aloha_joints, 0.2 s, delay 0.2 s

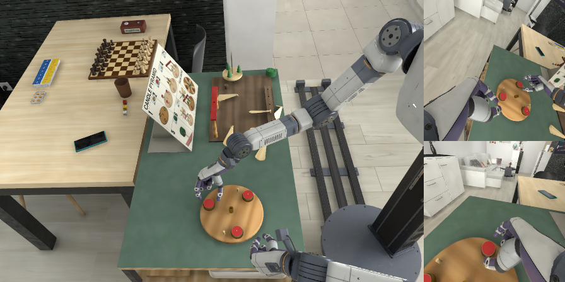R joints 26 14 -11 67 21 -44 40, 698 -227 59, 24 47 -85, 89 -45 0, 34, tips 15 13 125, 15 80 125, 6 44 68, -10 42 59, -22 40 53. L joints 77 34 -101 78 109 -28 53, 621 37 194, -28 -77 -57, -91 3 41, 0, tips 15 -37 124, 16 -57 126, 6 -44 74, -10 -40 66, -22 -39 59. Torso joints 799. Base. Camera 810 367 1084, -16 -62 -77, -94 34 -9
[1.343, 0.601, -1.762, 1.360, 1.906, -0.496, 0.921, 0.00, 0.015, -0.037, 0.124, 0.016, -0.057, 0.126, 0.006, -0.044, 0.074, -0.010, -0.040, 0.066, -0.022, -0.039, 0.059, 0.454, 0.237, -0.186, 1.170, 0.366, -0.768, 0.702, 0.35, 0.015, 0.013, 0.125, 0.015, 0.080, 0.125, 0.006, 0.044, 0.068, -0.010, 0.042, 0.059, -0.022, 0.040, 0.053, 0.799, 0.000, 0.000, 0.000]

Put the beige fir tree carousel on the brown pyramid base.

[1.344, 0.602, -1.765, 1.363, 1.903, -0.494, 0.925, 0.00, 0.015, -0.037, 0.124, 0.016, -0.057, 0.126, 0.006, -0.043, 0.073, -0.010, -0.040, 0.065, -0.021, -0.039, 0.059, 0.327, 0.329, -0.086, 1.430, 0.421, -0.874, 0.758, 0.36, 0.015, 0.012, 0.125, 0.015, 0.080, 0.125, 0.006, 0.043, 0.074, -0.010, 0.041, 0.063, -0.022, 0.039, 0.059, 0.799, 0.000, 0.000, 0.000]
